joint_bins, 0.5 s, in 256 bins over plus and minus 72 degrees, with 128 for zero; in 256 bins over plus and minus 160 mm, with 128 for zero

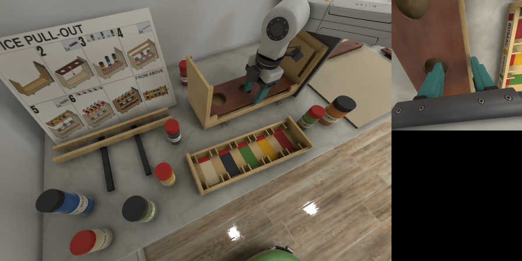R joints 70 85 -98 96 -96 83 116, 771 -164 75, 0 -1 -100, -100 -1 0, 50. Torso joints 379. Base. Head -24 60. Camera 503 168 483, 46 -20 -87, -41 -91 0

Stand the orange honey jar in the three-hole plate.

128 131 131 129 131 131 129 136 128 128 128 128 128 128
